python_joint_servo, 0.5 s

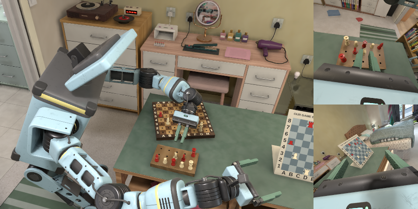R joints 100 46 -37 54 -81 38 -32, 787 -453 1168, 93 35 -8, 34 -93 -15, 110. L joints 112 2 -76 55 -53 71 -66, 547 -147 1025, -31 -77 -56, -93 37 0, 17. Torso joints 398. Base. Camera 431 -981 1848, 1 80 -60, 100 0 2
right.servo_j([1.750, 0.797, -0.641, 0.948, -1.422, 0.656, -0.554])
right.gripper.move(0.110)
left.servo_j([1.960, 0.030, -1.329, 0.956, -0.923, 1.239, -1.145])
left.gripper.move(0.017)
torso.move(0.398)
base.move(0.000, 0.000, 0.000)

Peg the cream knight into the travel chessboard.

left.servo_j([1.967, -0.204, -1.315, 0.586, -0.893, 1.449, -1.388])
